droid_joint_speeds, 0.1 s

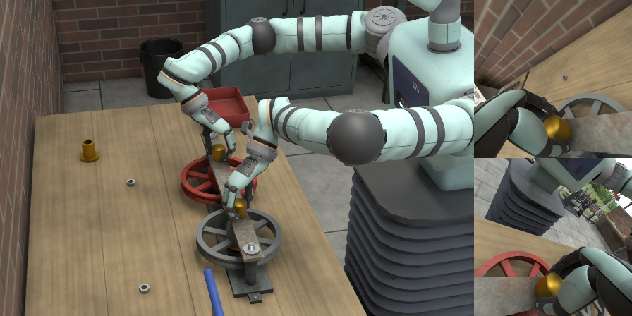R joints 85 42 -66 69 158 -113 -56, 515 -109 113, -1 0 -100, -73 68 0, 29, tips 11 18 104, 17 60 105, 3 59 105. L joints 105 46 -95 109 101 -109 162, 514 111 114, 0 0 -100, -79 -61 0, 28, tips 10 -18 105, 20 -60 106, 3 -59 105. Torso joints 217. Base. Camera 760 1247 970, -18 -83 -53, -98 21 0

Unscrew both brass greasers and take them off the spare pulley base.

[-0.25, 0.66, 0.09, 1.09, -1.12, 1.80, 1.19, 0.57, 0.002, -0.033, -0.001, -0.002, 0.025, 0.000, 0.000, 0.027, 0.000, -0.51, 0.66, 0.44, 0.53, -1.33, 1.32, -2.38, 0.58, 0.004, 0.031, -0.001, -0.008, -0.034, 0.000, 0.000, -0.028, 0.000, -0.006, 0.000, 0.000, 0.00]
